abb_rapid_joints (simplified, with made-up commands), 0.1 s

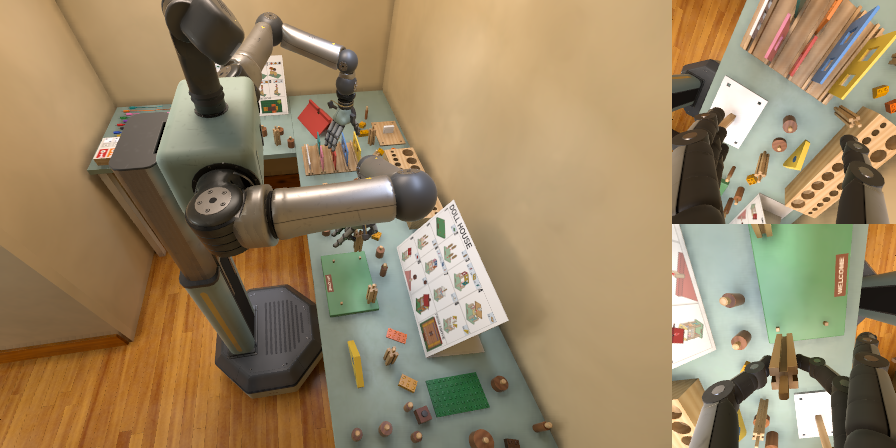R joints 98 7 -121 107 -59 0 10, 412 -3 148, -1 0 -100, -100 3 1, 18, tips 0 -18 144, 23 86 142, 0 17 146, -23 86 142. L joints 117 75 -128 110 -76 2 -28, 433 448 232, 0 0 -100, 87 49 0, 126, tips 0 76 145, 23 -74 147, 0 -74 147, -23 -74 147. Torso joints 839. Base. Camera 209 -639 1035, 11 62 -78, 99 -16 2
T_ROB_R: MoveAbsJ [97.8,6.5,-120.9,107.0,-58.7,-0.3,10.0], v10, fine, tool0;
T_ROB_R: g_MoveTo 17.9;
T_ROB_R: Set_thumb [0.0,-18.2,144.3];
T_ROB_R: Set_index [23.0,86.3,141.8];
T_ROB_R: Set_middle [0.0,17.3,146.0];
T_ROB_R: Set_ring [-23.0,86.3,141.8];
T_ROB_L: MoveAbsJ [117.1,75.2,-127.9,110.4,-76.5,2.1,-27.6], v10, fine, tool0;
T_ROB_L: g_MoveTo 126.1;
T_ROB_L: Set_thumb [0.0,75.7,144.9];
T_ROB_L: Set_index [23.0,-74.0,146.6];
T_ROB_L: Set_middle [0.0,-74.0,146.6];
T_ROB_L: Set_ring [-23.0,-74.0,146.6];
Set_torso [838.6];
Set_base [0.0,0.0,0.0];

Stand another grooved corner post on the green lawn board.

T_ROB_R: MoveAbsJ [98.7,7.6,-121.3,106.6,-58.4,0.8,6.5], v100, fine, tool0;
T_ROB_R: g_MoveTo 3.1;
T_ROB_R: Set_thumb [0.0,-2.3,137.8];
T_ROB_R: Set_index [23.0,87.8,140.8];
T_ROB_R: Set_middle [0.0,-8.7,134.0];
T_ROB_R: Set_ring [-23.0,87.8,140.8];
T_ROB_L: Set_thumb [0.0,75.8,144.8];
T_ROB_L: Set_index [23.0,-74.1,146.5];
T_ROB_L: Set_middle [0.0,-74.1,146.5];
T_ROB_L: Set_ring [-23.0,-74.1,146.5];
Set_base [0.1,0.0,0.0];
